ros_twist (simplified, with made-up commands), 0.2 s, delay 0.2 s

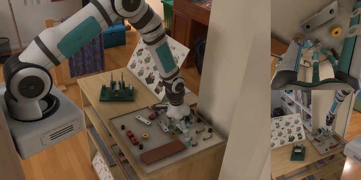R 618 -117 34, 22 -5 -97, 95 -21 23, 30, tips 0 -23 147, 113 -37 129, 14 19 147, -14 19 147, -112 -37 129. Base. Camera -127 -704 842, 53 64 -55, 77 -64 -1

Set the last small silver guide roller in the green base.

twist: {linear: {x: 0.000, y: 0.000, z: 0.000}, angular: {x: 0.00, y: 0.01, z: 0.00}}
gripper: {position: 0.029}
thumb: {thumb_x: 0.000, thumb_y: 0.010, thumb_z: 0.000}
index: {index_x: 0.000, index_y: 0.000, index_z: 0.000}
middle: {middle_x: -0.008, middle_y: -0.010, middle_z: 0.000}
ring: {ring_x: 0.007, ring_y: -0.009, ring_z: 0.003}
little: {little_x: 0.000, little_y: 0.000, little_z: 0.000}
cmd_vel: {linear: {x: 0.000, y: 0.000}, angular: {z: 0.00}}
